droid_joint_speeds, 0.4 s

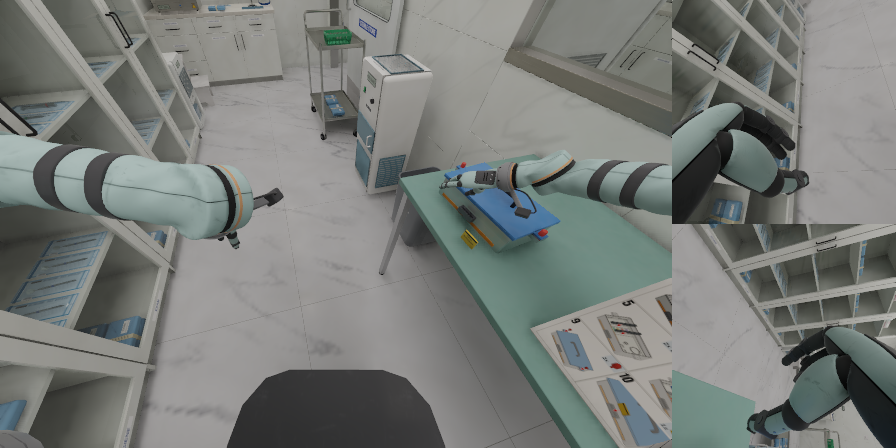R joints 85 77 -102 80 -15 33 48, 606 -334 148, 53 3 -85, 20 97 16, 41, tips 13 2 105, 13 76 106, 5 37 62. L joints 95 65 -79 139 129 -142 -163, 386 205 226, 0 0 -100, -64 -76 0, 24, tips 12 -21 105, 18 -57 105, 4 -57 105. Torso joints 241. Base. Head 0 44. Camera 141 -1 580, 62 0 -78, 0 -100 0

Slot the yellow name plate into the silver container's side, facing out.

[0.15, 0.10, -0.36, 0.61, 0.98, -1.66, 0.73, 0.48, 0.000, 0.000, 0.000, 0.000, 0.000, 0.000, 0.000, 0.000, 0.000, 0.00, 0.00, 0.00, 0.00, 0.00, 0.00, 0.00, 0.71, 0.000, 0.000, 0.000, 0.000, 0.000, 0.000, 0.000, 0.000, 0.000, 0.001, 0.000, 0.000, 0.000, 0.00, 0.00]
